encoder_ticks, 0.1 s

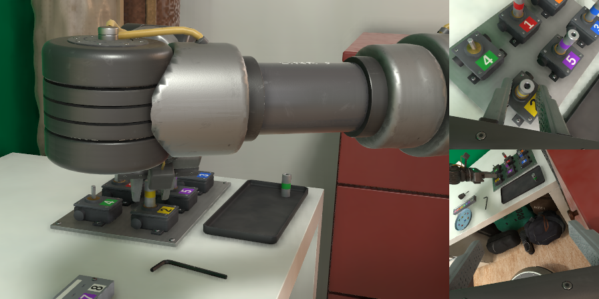R joints 97 18 -59 105 -65 17 -59, 452 77 1020, -8 81 -59, 93 -16 -34, 110. L joints 90 123 -88 125 -54 -16 -68, 292 674 786, 59 27 -76, 42 -91 0, 32. Torso joints 514. Camera -583 427 1098, 95 15 -26, 16 -99 3
3152,2253,1380,3242,1314,2245,1375,110,3068,3446,1047,3467,1429,1869,1271,32,514

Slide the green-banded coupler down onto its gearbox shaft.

3152,2253,1380,3242,1314,2245,1375,110,3063,3446,1072,3470,1410,1878,1282,32,514
